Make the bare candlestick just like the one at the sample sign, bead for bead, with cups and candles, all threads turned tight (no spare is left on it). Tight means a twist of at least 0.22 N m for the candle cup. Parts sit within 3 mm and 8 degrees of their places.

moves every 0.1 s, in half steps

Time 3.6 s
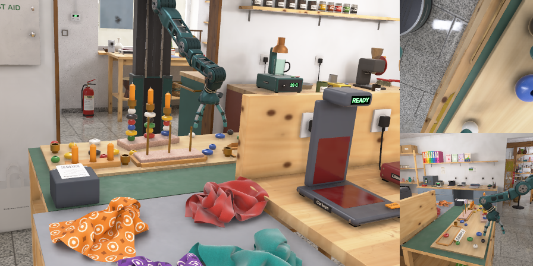C515 R517617734500600500537500407148t500416653i573542653m427542653e492535770

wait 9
R500500500500502500500
R500500500500508500500t500506500i495497500m505497500
R500500497500518500500t500512500i490494500m510494500
R500500497500526500500t500511500i490494500m510494500
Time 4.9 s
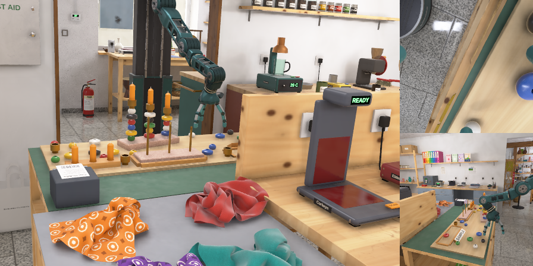C515 R517617734500600500531500405138t500422653i567539653m433539653e491535770

R500498497502532501500t500509500i491495500m509495500
R500498497502534501500t500506500i491495500m509495500
R501498496500538500500t500505500i491495500m509495500
R501498496500540500500t500505500i491495500m509495500
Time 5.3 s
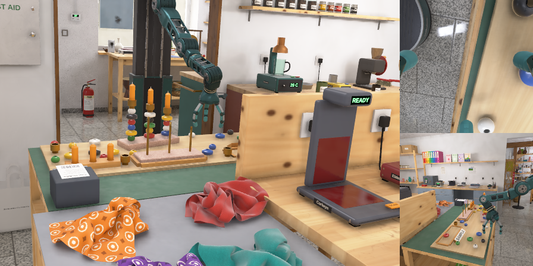C515 R518617733499600500507501400114t500433653i555532653m445532653e489536770

R498498496500540500500t500507500i491495500m509495500
R497494495500538500500t500508500i490494500m510494500
R497494498503538500500t500508500i490494500m510494500
R497492495500540500500t500508500i490494500m510494500
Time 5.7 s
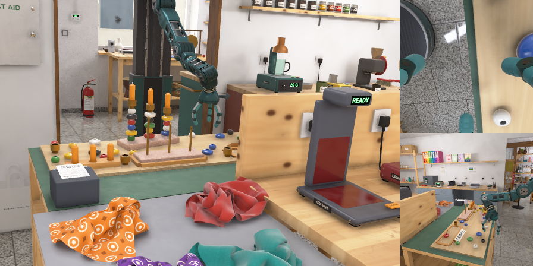C515 R517616733499600501482501402093t500441653i546526653m454526653e485541771

R495492496500540500500t500508500i490494500m510494500
R494490498500538500500t500508500i490494500m510494500
R494488498500538500500t500510500i495497500m505497500
R494488498500540500500t500512500i496498500m504498500
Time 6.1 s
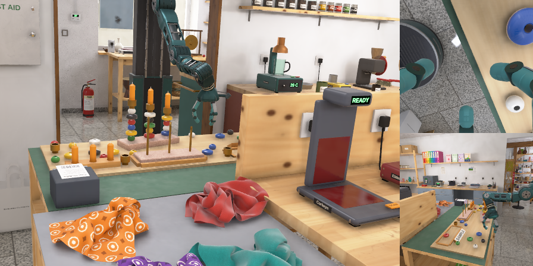C515 R516614732499600502451501413066t500453653i533519653m467519653e480546775

R494486498498540499500t500505499i498499499m502499499
R494484498498540499500t500506498i490494497m510494497
R492484497498540499500t500503500i499500500m501500500
R494484495500540500500t500504499i497498499m503498499
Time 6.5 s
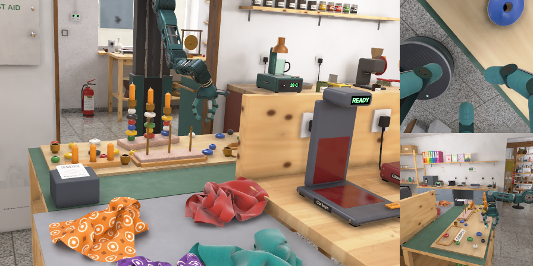C515 R515611731500600501428501431051t500461652i527516651m473516651e476552779

R494484495500538500500t500509498i492495497m508495497
R493484492499538502500t500501501i503502501m497502501
R493484492497540500500
R493484492498540499500
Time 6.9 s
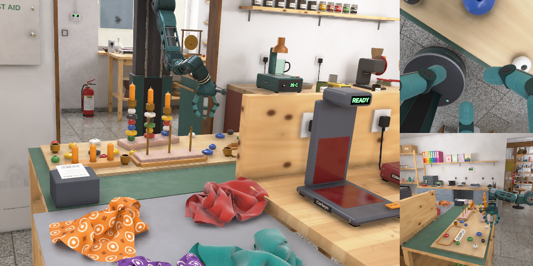C515 R514608730500600501413500451047t500465652i526515651m474515651e474555783

R493484492500540500500
R493482489500538500500
R493480489500538500500
R493480489500540500500
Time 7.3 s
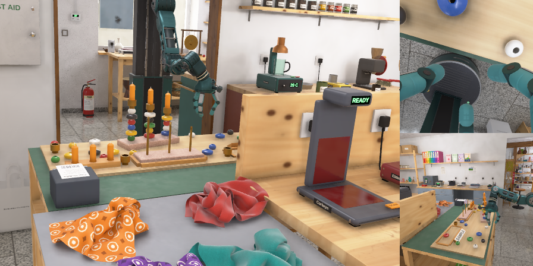C515 R512603728500600501402500481056t500463653i531518653m469518653e472557785

R493480489500540500500
R492478491499540502500
R490478490499540502500
R492480488500538500500
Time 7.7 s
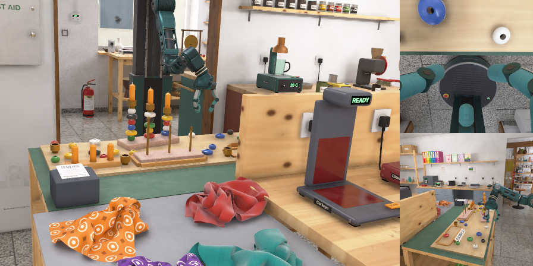C515 R510599726500600500401500511056t500463653i531518653m469518653e471559787

R492480488500538500500
R492480491500536500500
R493480492498534499500
R495484493499528502500
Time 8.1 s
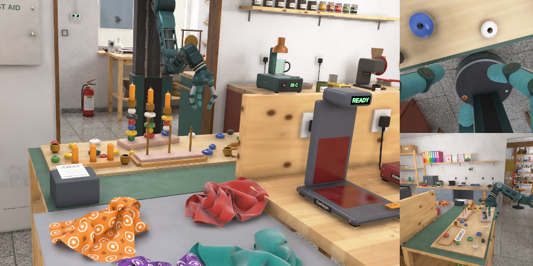C515 R509595724501600500407500536056t500463653i531518653m469518653e470559788

R497488495499522502500
R498494496500512500500
hold
hold
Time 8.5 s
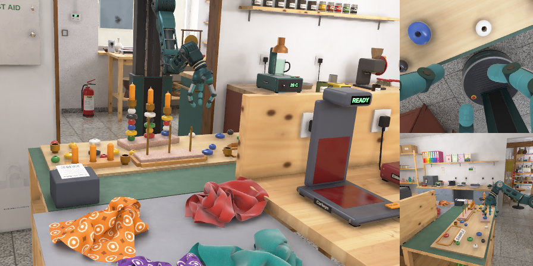C515 R508593723500600500411500546056t500463653i531518653m469518653e470559788

hold
B503500500
B513500500
R501500498 B526500500
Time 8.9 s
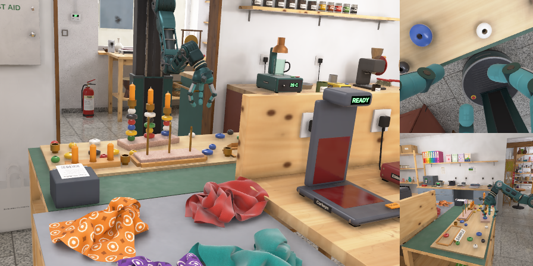C515 R509592721501600500411501546056t500463653i531518653m469518653e471559786

B540500500
B551500501
B559500501
B563500501
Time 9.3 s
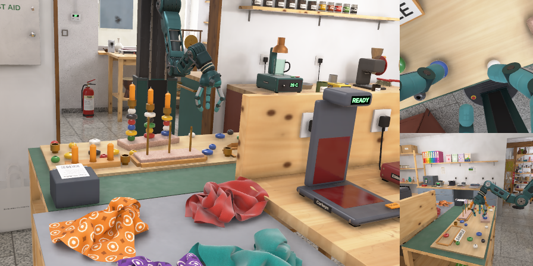C515 R517593703500600500411500546056t500463653i531518653m469518653e479559768

B564500501
B561500501
B555500501
B547500500
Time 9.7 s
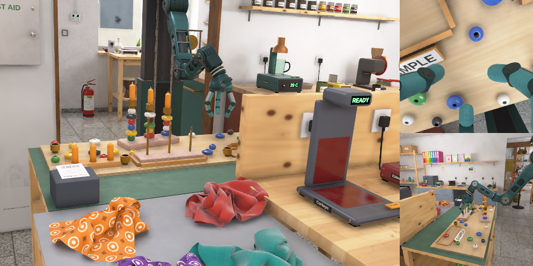C515 R527593676500600500411500545056t500463653i531518653m469518653e488559744

B535500500
B522500500
hold
hold
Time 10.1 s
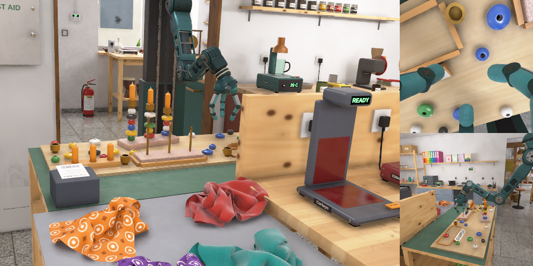C515 R531594669500600501411500545056t500463653i531518653m469518653e492559734

hold
hold
hold
hold
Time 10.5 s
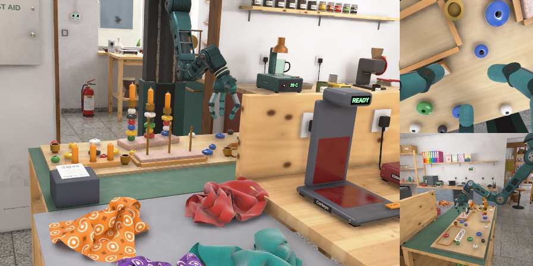C515 R530593670500600500411500545056t500463653i531518653m469518653e492559735

hold
hold
hold
hold
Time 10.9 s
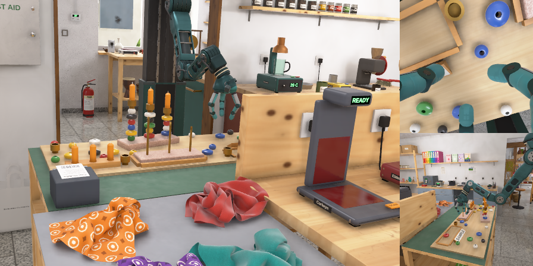C515 R530593670500600500411500545056t500463653i531518653m469518653e492559735

hold
R501508498e500506500
R501520498e500520500
R499536502e500536500
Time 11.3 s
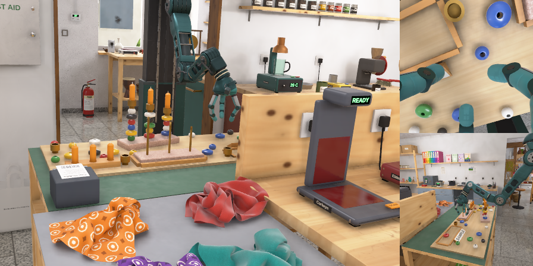C515 R530596670500600500411500545056t500463653i531518653m469518653e492561735

R499548502e499544502
R500554500e498546503
R501550498e499544502
R500544500e500544500
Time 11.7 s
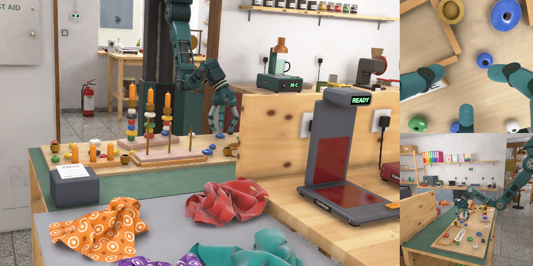C515 R530607670500600500411500545056t500463653i531518653m469518653e492570735

R500540500e500544500
R500532500e501542498
R500518500e501528496
hold
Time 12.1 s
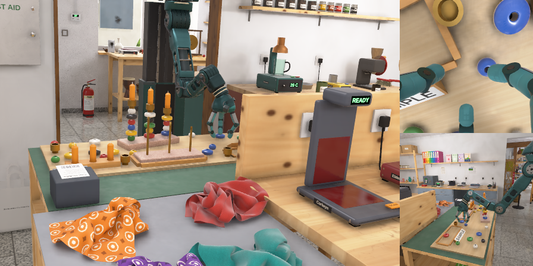C515 R530612670500600500411500545056t500463653i531518653m469518653e492579735

hold
hold
hold
R492492491500486500500
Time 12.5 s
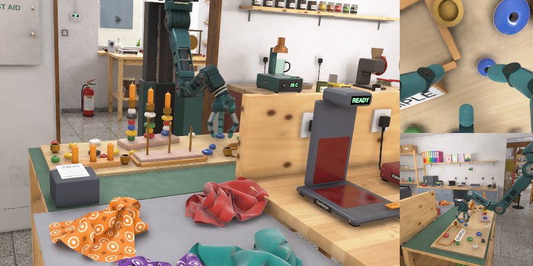C515 R530612670500600500410500545056t500463653i531518653m469518653e492578735

R483484479500472500500
R480486471500466500500
R481494469500464500500
R481498469500464500500
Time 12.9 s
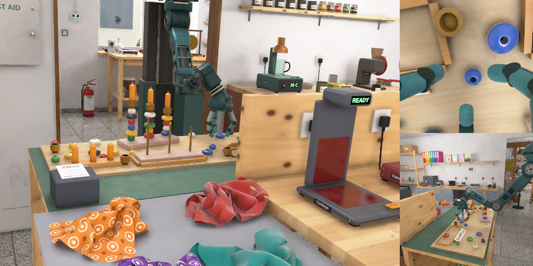C515 R526610664500600500402500521056t500463653i531518653m469518653e491574728

R478500470500464500500
R478502470500464500500
R480502471500462500500
R480504471500462500500
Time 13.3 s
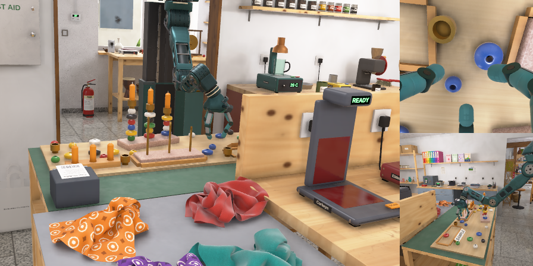C515 R522610658500600500400500497056t500463653i531518653m469518653e490568720

R478510470500464500500
R480518471500464500500
R481526472500466500500
R488536480500472500500
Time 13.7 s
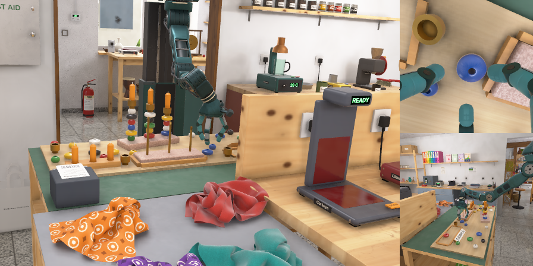C515 R517615651500600500405500469056t500463653i531518653m469518653e488560712

R493540489500478500500
R497528495499488502500
R498510499
hold
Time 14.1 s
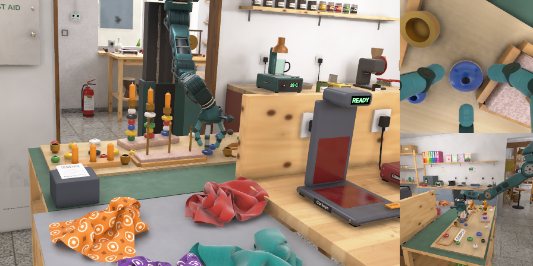C515 R517619651499600500407500462056t500463653i531518653m469518653e489556708

hold
R502514501
R500528503t500504500i497498500m503498500
R500530503t500506500i495497500m505497500
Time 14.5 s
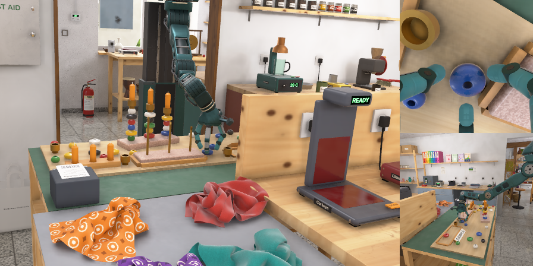C515 R517623651499600500407500462052t500465653i530517653m470517653e489556709

R502524501t500506500
R500516500t500506500i495497500m505497500
R500510500t500506500i499500500m505497500
Rt500506500m505497500
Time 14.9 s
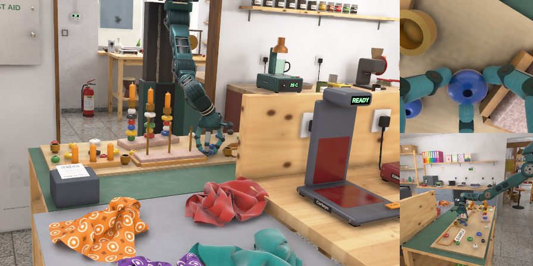C515 R517626651499600500407500462042t500472653i526515653m475515653e489555708

R500502500t500504498i495497498m505497498
Rt500510496i485491494m513493494
Rt500515493i479488490m520489490
Rt500513495i482490493m518490492
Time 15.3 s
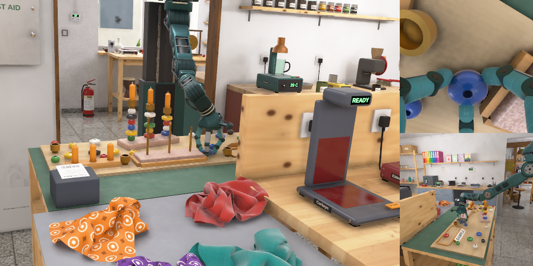C515 R517626651499600500407500462038t500474652i524514652m476514652e489555708

Rt500513495i483490493m518490492
Ri482490492m519490491
Rt500514494
R500498500i481489491
R500494500m520489490
R500474500500504500500t500515494i480489491m520489490
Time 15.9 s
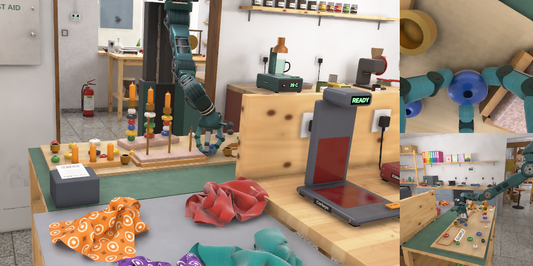C515 R517625651499600500407499462038t500474652i524514652m476514652e489555708

R500444500500514500500m521489490
R500416500498524499500i479489491m521488490
R498396499500530500500t500516493i478488490m522488489
R492394497501534498500i478488489m523488488
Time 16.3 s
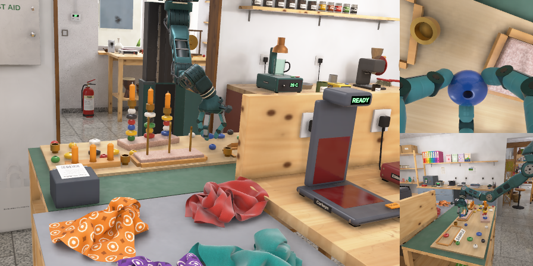C515 R517607651500600499402500479038t500474652i524514652m476514652e488560711

R486402489501538498500i478488489
R478422485500538500500
R477442481500538500500
R475462480500538500500
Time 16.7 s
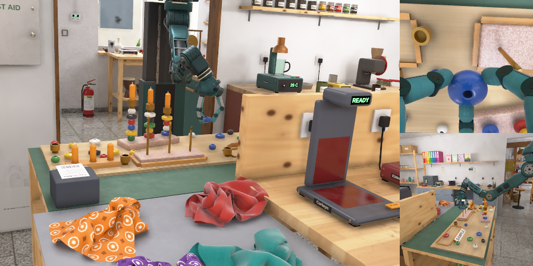C515 R513592648500600500400500507038t500474652i524514652m476514652e486559710

R473476479500540500500
R473486479502540501500
R473492479500538500500
R475496480500538500500
